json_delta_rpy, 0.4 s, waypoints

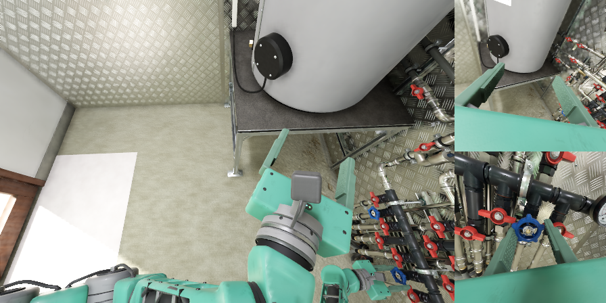R 410 -610 441, 49 -87 0, -75 -42 51, 52. L 425 -44 966, 97 -5 -23, -5 -100 0, 96. Base. Camera 254 27 1224, 38 19 -91, 45 -89 0

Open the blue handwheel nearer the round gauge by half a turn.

{"right": {"position": {"x": 0.6, "y": 1.3, "z": 1.0}, "rotation": {"roll": -0.6, "pitch": 1.1, "yaw": 0.0}, "grip": 0.73}, "left": {"position": {"x": 0.3, "y": 0.1, "z": 0.1}, "rotation": {"roll": 0.1, "pitch": -0.1, "yaw": 0.0}}, "base": {"forward": -0.1, "left": 0.1, "turn_left": 0.0}}
